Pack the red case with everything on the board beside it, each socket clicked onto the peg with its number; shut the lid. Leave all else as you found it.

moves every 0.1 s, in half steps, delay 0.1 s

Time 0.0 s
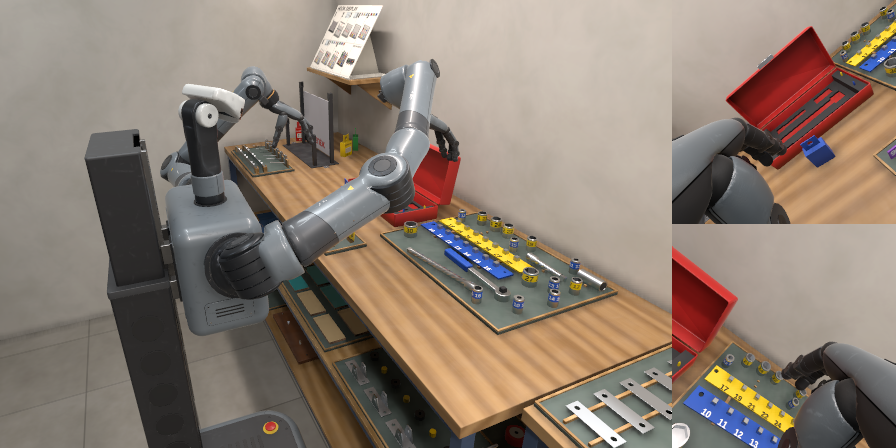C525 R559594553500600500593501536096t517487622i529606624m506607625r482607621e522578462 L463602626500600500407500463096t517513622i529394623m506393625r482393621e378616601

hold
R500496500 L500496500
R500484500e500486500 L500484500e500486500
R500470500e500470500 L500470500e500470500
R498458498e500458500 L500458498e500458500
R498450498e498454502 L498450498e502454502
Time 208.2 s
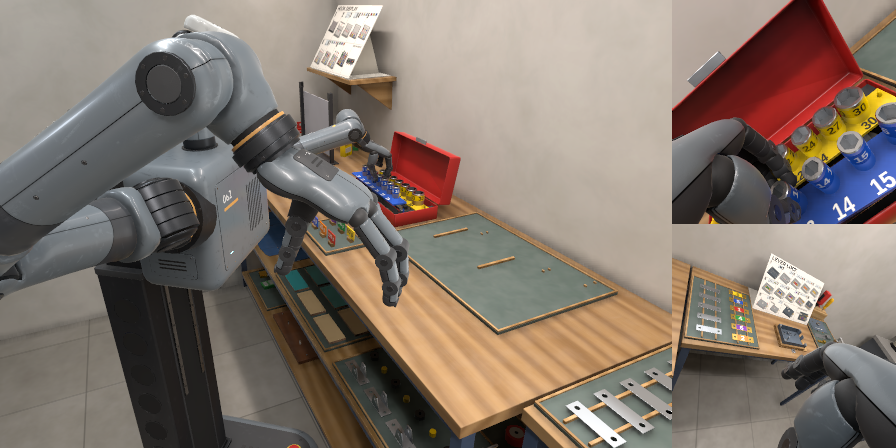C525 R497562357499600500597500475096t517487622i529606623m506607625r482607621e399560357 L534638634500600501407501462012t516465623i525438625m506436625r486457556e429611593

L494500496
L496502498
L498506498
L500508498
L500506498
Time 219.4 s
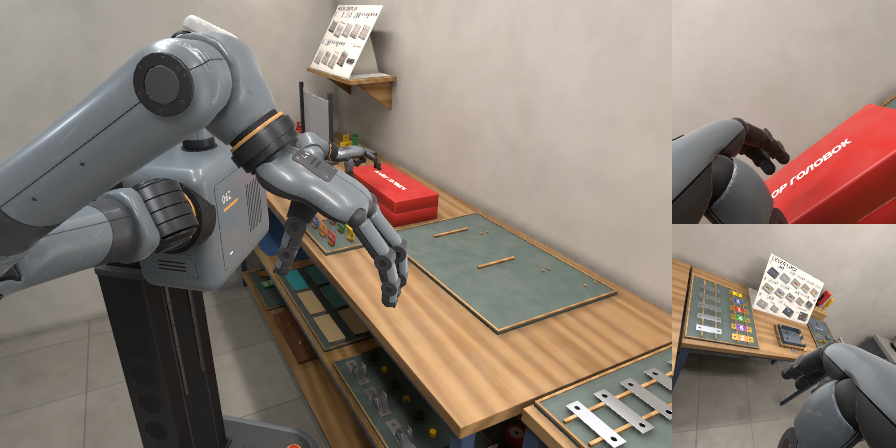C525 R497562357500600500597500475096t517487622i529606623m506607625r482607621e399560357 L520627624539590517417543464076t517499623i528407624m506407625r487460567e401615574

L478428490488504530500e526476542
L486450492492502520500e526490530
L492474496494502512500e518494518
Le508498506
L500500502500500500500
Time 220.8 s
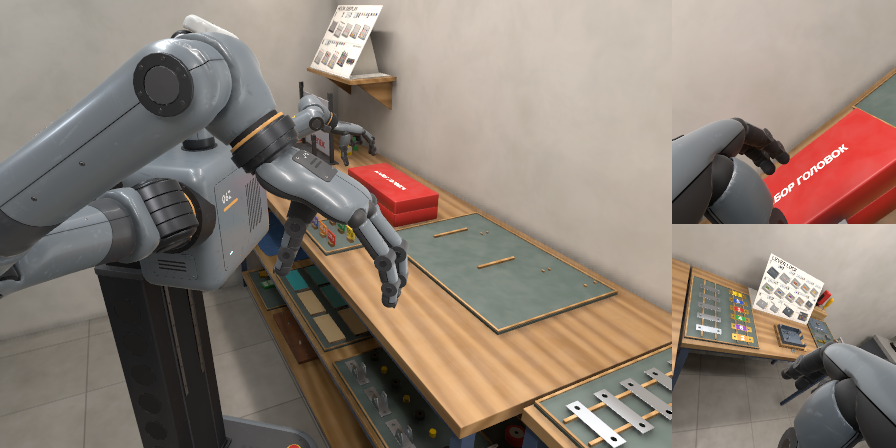C525 R497563357500600500597500475096t517487622i529606623m506607625r482607621e399560357 L516615622524597510411526464076t517500623i528407624m506407625r487460567e406611581

done
